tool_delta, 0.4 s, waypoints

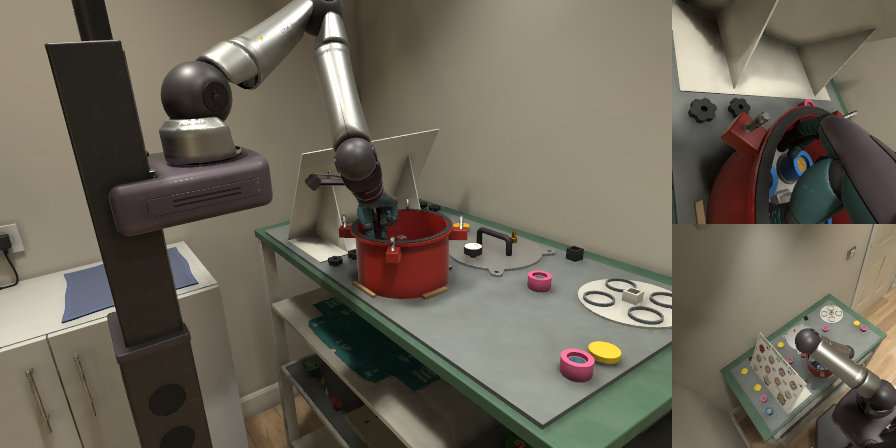R 59 378 943, 10 99 -3, 26 0 97, 58, tips 15 10 124, 24 82 125, 6 83 126, -10 40 60, -21 40 54. Base. Camera 471, -3 33 94, 100 8 0

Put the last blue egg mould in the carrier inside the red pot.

R525545347501500507501t500500500i500501500m500501500r500500504l501498504 B500500500
